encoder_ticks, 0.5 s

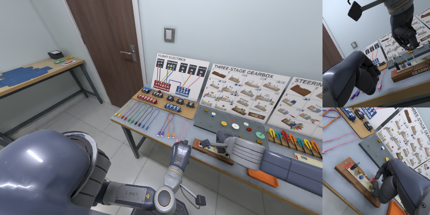R joints 41 89 -104 122 41 -75 78, 442 -112 71, 7 -11 -99, 98 19 5, 1, tips 17 34 106, 19 55 108, 7 44 64, -10 42 58, -22 41 52. L joints -75 -18 3 117 -83 -73 86, 373 18 70, 76 -7 -65, -65 -9 -75, 0, tips 21 -44 80, 18 -48 125, 6 -43 74, -10 -40 66, -22 -38 60. Torso joints 508. Base. Camera 106 34 573, 64 31 -70, 43 -90 0
2512,3057,870,3431,2510,1197,2938,1,17,34,106,19,55,108,7,44,64,-10,42,58,-22,41,52,1200,1847,2082,3377,1109,1222,3029,0,21,-44,80,18,-48,125,6,-43,74,-10,-40,66,-22,-38,60,508,0,0,2048

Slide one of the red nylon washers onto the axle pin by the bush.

2508,3035,845,3419,2478,1206,2944,0,18,38,104,19,52,106,7,44,64,-10,42,58,-21,41,52,1200,1847,2082,3377,1109,1223,3029,0,21,-44,81,17,-49,125,6,-43,75,-10,-41,66,-22,-39,61,508,0,0,2048
